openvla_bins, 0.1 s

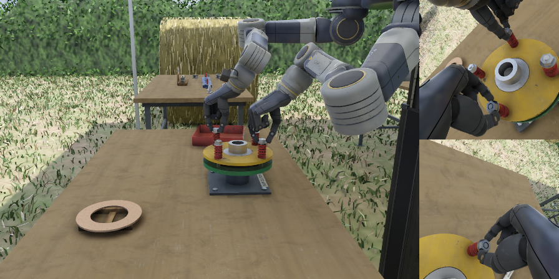R 21 -36 1084, 0 96 28, -81 -16 56, 7, tips 15 32 125, 15 64 126, 7 43 74, -10 40 66, -21 40 60. L 143 -4 974, 0 96 28, 99 4 -13, 9, tips 14 -31 124, 16 -64 125, 6 -45 63, -10 -43 56, -22 -42 51. Base. Camera 424, -1 -96 -28

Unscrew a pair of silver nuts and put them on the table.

128 128 128 128 92 117 0 127 128 128 128 128 128 128 128 127 128 128 127 128 128 128 128 128 129 129 163 137 31 128 128 128 128 127 128 128 128 128 128 128 128 128 128 128 128 128 128
